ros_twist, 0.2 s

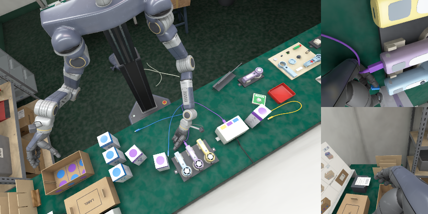R 427 -519 392, 71 -2 -71, -3 -100 0, 93, tips 15 -7 124, 21 101 125, 3 100 125, -13 101 122, -27 98 106. L 548 42 40, 52 -85 -9, 3 -8 100, 2, tips 15 -32 124, 16 -60 125, 6 -38 88, -10 -40 61, -21 -39 55. Base. Camera 766 -14 1111, -44 7 -90, 39 91 -12

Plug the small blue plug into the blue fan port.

right_twist: {linear: {x: 0.000, y: 0.000, z: 0.000}, angular: {x: 0.00, y: 0.00, z: 0.00}}
right_gripper: {position: 0.093}
right_thumb: {thumb_x: 0.000, thumb_y: 0.000, thumb_z: 0.000}
right_index: {index_x: 0.000, index_y: 0.000, index_z: 0.000}
right_middle: {middle_x: 0.000, middle_y: 0.000, middle_z: 0.000}
right_ring: {ring_x: 0.000, ring_y: 0.000, ring_z: 0.000}
right_little: {little_x: 0.000, little_y: 0.000, little_z: 0.000}
left_twist: {linear: {x: -0.005, y: -0.005, z: 0.001}, angular: {x: 0.03, y: -0.10, z: -0.23}}
left_gripper: {position: 0.004}
left_thumb: {thumb_x: 0.000, thumb_y: 0.000, thumb_z: 0.000}
left_index: {index_x: 0.000, index_y: 0.000, index_z: 0.000}
left_middle: {middle_x: -0.001, middle_y: -0.003, middle_z: -0.006}
left_ring: {ring_x: 0.001, ring_y: -0.001, ring_z: 0.008}
left_little: {little_x: 0.000, little_y: 0.000, little_z: 0.000}
cmd_vel: {linear: {x: 0.000, y: 0.000}, angular: {z: 0.00}}
